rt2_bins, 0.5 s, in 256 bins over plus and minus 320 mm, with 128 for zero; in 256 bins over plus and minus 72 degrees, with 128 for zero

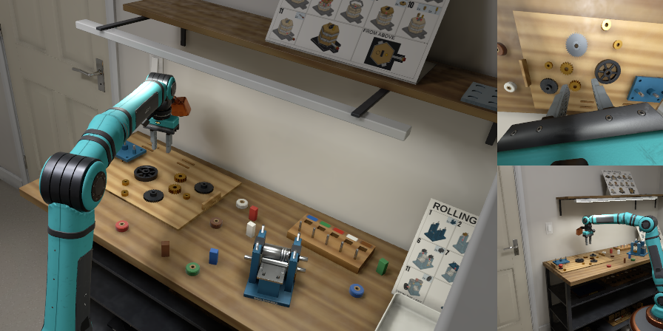R 683 338 180, 0 -1 -100, -39 92 -1, 42. Base. Camera -253 -735 1014, 68 51 -53, 64 -77 9

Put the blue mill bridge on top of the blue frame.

0 138 183 119 127 128 126 158 128 128 128
